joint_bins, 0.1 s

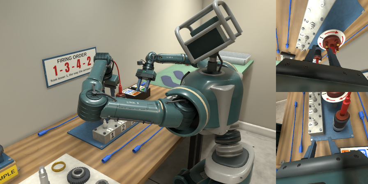R joints 92 52 -86 99 -55 70 -52, 454 -118 960, -9 65 -76, 99 11 -3, 40. L joints 108 50 -87 106 -75 80 -15, 467 150 1022, 20 -31 -93, 94 31 10, 40. Torso joints 306. Base. Camera -242 906 1466, 53 -75 -39, -82 -57 -1

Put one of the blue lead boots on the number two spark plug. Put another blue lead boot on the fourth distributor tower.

134 128 124 138 118 132 142 92 129 125 124 133 125 136 130 92 128 128 128 128
